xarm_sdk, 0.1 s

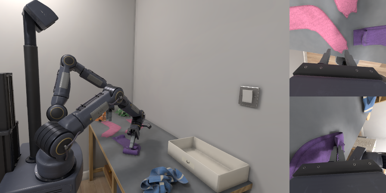R 452 -38 790, -44 -58 -68, -41 -55 73, 3. L 395 279 882, 0 0 -100, 9 -100 0, 46. Base. Camera 94 -906 1231, 44 89 -14, 90 -44 4
right.set_servo_cartesian([452.5, -38.0, 790.0, 133.1, 0.1, -36.9])
right.set_gripper_position(26)
left.set_servo_cartesian([394.8, 279.4, 882.1, 179.8, -0.1, 5.2])
left.set_gripper_position(355)
base.move(0.0, 0.0, 0.0)

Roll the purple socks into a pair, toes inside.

right.set_servo_cartesian([454.5, -36.1, 788.3, 133.2, -0.1, -36.9])
right.set_gripper_position(0)
